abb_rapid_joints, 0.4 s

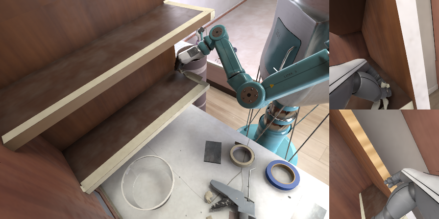R joints 101 43 -29 104 -94 77 -83, 440 -126 756, 10 95 -28, 100 -9 3, 96, tips 15 -12 123, 21 106 124, 4 106 125. L joints 51 -2 -62 97 162 101 -81, 544 -30 279, 51 -22 -83, -74 -61 -29, 0, tips 14 -42 124, 17 -51 125, 6 -45 63. Torso joints 359. Camera 502 651 777, 14 -65 -75, -99 -3 -16
T_ROB_R: MoveAbsJ [101.0,42.6,-29.4,104.2,-93.5,77.0,-82.6], vmax, fine, tool0;
T_ROB_R: g_MoveTo 96.0;
T_ROB_R: Set_thumb [15.0,-12.0,123.1];
T_ROB_R: Set_index [21.2,105.6,124.3];
T_ROB_R: Set_middle [4.0,106.3,125.3];
T_ROB_L: MoveAbsJ [51.3,-1.6,-61.7,96.8,161.6,101.2,-80.8], vmax, fine, tool0;
T_ROB_L: g_MoveTo 0.0;
T_ROB_L: Set_thumb [13.8,-42.4,124.4];
T_ROB_L: Set_index [16.8,-50.8,125.5];
T_ROB_L: Set_middle [6.3,-44.7,62.8];
Set_torso [359.1];

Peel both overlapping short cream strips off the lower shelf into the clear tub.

T_ROB_L: MoveAbsJ [47.0,-0.6,-59.3,103.3,152.5,102.5,-85.7], vmax, fine, tool0;
T_ROB_L: Set_thumb [17.1,-63.5,115.4];
T_ROB_L: Set_index [20.7,-29.8,116.0];
T_ROB_L: Set_middle [6.3,-44.8,62.7];
